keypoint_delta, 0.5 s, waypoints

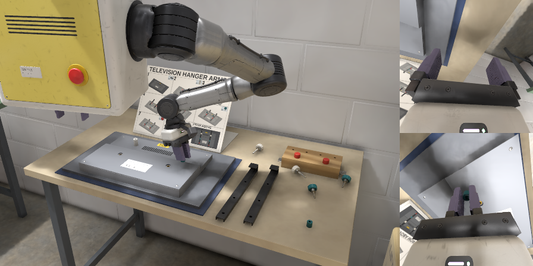R -64 631 1086, 21 96 -20, -69 0 -73, 15. L -492 572 1302, 0 100 0, -97 0 23, 94. Base. Camera 1531, -1 45 89, 100 1 0

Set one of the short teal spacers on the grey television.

R443504519489499489509499510 L499500500 B500500500
